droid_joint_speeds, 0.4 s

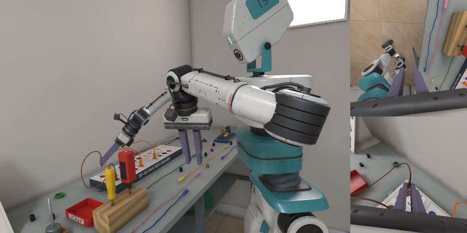R joints 102 19 -124 75 62 -41 75, 727 -126 968, 71 4 -71, 6 -100 0, 11. L joints 100 65 -81 119 117 -93 127, 347 214 1069, -11 -27 -96, 93 -37 0, 24. Torso joints 390. Base. Camera 403 911 1324, -1 -99 -17, -100 2 -6

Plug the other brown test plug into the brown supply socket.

[-0.13, -0.04, -0.04, -0.07, -0.15, 0.07, 0.12, 1.00, 0.00, 0.00, 0.00, 0.00, 0.00, 0.00, 0.00, 0.81, 0.000, 0.000, 0.000, 0.000]
